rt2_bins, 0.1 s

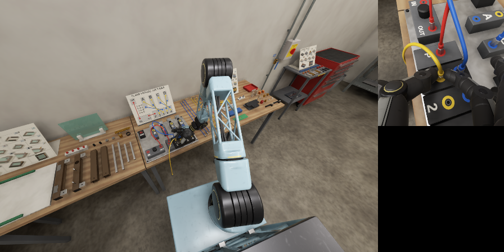R 647 94 938, 10 71 -69, 99 -15 -2, 6, tips 0 -16 174, 30 94 176, 0 13 177, -30 108 170. Base. Head -17 49. Camera 14 180 1835, 63 -20 -75, -30 -96 0

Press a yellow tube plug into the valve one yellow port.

0 128 128 128 128 128 128 255 128 120 130 128 128 128 128 139 133 128 128 128 128 128 128 128 128
